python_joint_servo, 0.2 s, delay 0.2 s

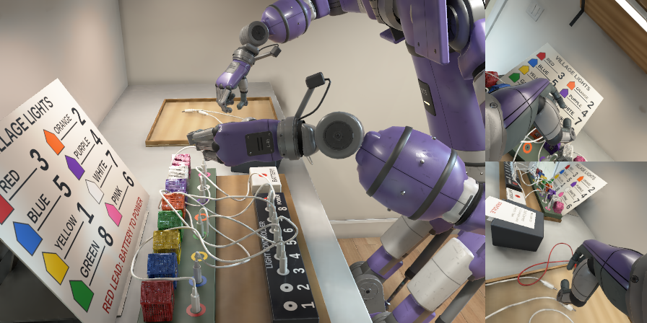R joints 88 87 -81 111 101 -39 -31, 428 -331 80, -1 0 -100, 72 70 -1, 13, tips 17 28 106, 17 67 108, 6 44 74, -10 40 66. L joints 14 39 0 135 22 -33 101, 489 176 207, 56 -80 -21, -82 -57 -1, 13, tips 17 -27 106, 17 -67 108, 6 -44 74, -10 -40 66. Torso joints 423. Base. Camera 464 893 465, -4 -92 -40, -100 5 -1
right.servo_j([1.540, 1.524, -1.421, 1.934, 1.755, -0.677, -0.533])
right.gripper.move(0.013)
right.move_thumb(0.017, 0.028, 0.106)
right.move_index(0.017, 0.067, 0.108)
right.move_middle(0.006, 0.044, 0.074)
right.move_ring(-0.010, 0.040, 0.066)
left.servo_j([0.244, 0.678, 0.005, 2.351, 0.384, -0.583, 1.760])
left.gripper.move(0.013)
left.move_thumb(0.017, -0.027, 0.106)
left.move_index(0.017, -0.067, 0.108)
left.move_middle(0.006, -0.044, 0.074)
left.move_ring(-0.010, -0.040, 0.066)
torso.move(0.423)
base.move(0.000, 0.000, 0.000)

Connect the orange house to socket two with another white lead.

right.servo_j([1.506, 1.510, -1.439, 1.904, 1.766, -0.629, -0.591])
right.move_thumb(0.017, 0.027, 0.107)
right.move_index(0.017, 0.066, 0.108)
right.move_middle(0.005, 0.044, 0.074)
left.servo_j([0.301, 0.619, -0.051, 2.317, 0.357, -0.579, 1.747])
left.move_index(0.018, -0.067, 0.108)
